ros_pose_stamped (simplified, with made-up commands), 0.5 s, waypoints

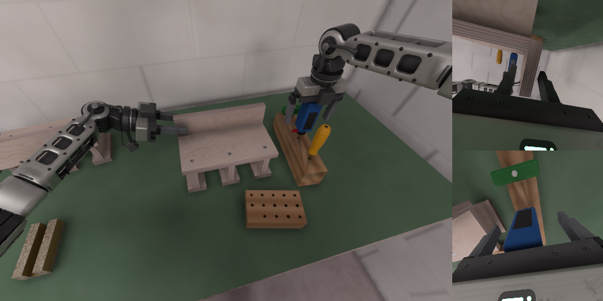R 562 -236 160, 1 0 -100, 15 -99 0, 110. L 535 130 155, 23 -92 -31, 97 24 0, 42. Base. Head 0 50. Camera 117 0 534, 64 1 -77, 1 -100 0
right_pose: {position: {x: 0.5618, y: -0.2365, z: 0.1602}, orientation: {x: 0.997, y: 0.074, z: 0.004, w: 0.001}}
right_gripper: {position: 0.1100}
left_pose: {position: {x: 0.5349, y: 0.1299, z: 0.1547}, orientation: {x: 0.501, y: 0.637, z: -0.361, w: 0.462}}
left_gripper: {position: 0.0417}
base: {forward: 0.0000, left: 0.0000, turn_left: 0.000}
head: {pan: 0.008, tilt: 0.872}

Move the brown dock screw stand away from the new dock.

right_pose: {position: {x: 0.5523, y: -0.2320, z: 0.2363}, orientation: {x: 0.999, y: 0.050, z: 0.001, w: -0.004}}
left_pose: {position: {x: 0.5262, y: 0.1661, z: 0.1665}, orientation: {x: 0.501, y: 0.637, z: -0.361, w: 0.462}}
base: {forward: -0.0001, left: 0.0000, turn_left: 0.000}
head: {pan: 0.010, tilt: 0.872}
